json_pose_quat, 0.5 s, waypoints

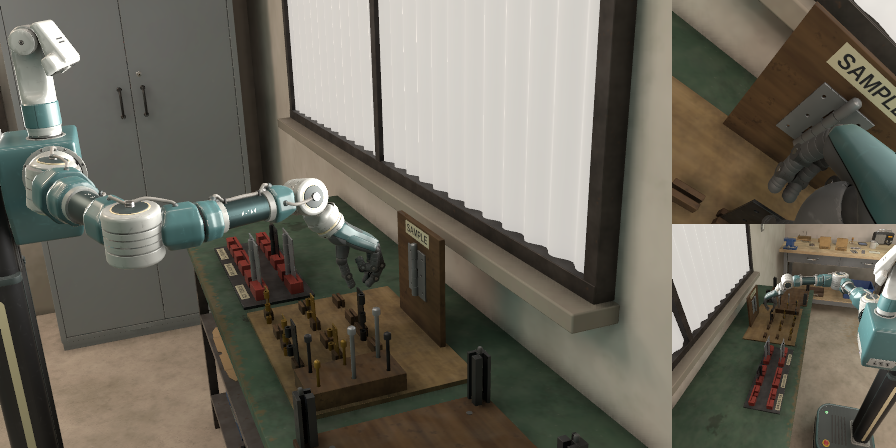R 613 -393 912, 1 0 -100, 100 0 1, 17, tips 15 31 125, 23 63 126, 6 63 126, -10 40 66, -21 39 59. Base. Camera 187 -1647 1490, 28 90 -33, 95 -31 -6
{"arm": {"position": [0.613, -0.393, 0.912], "rotation": [0.003, 0.706, 0.708, 0.001], "gripper": 0.017, "thumb": [0.015, 0.031, 0.125], "index": [0.023, 0.063, 0.126], "middle": [0.006, 0.063, 0.126], "ring": [-0.010, 0.040, 0.066], "little": [-0.021, 0.039, 0.059]}, "base": [0.000, 0.000, 0.000]}

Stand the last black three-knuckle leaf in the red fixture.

{"arm": {"position": [0.614, -0.393, 0.871], "gripper": 0.018}}
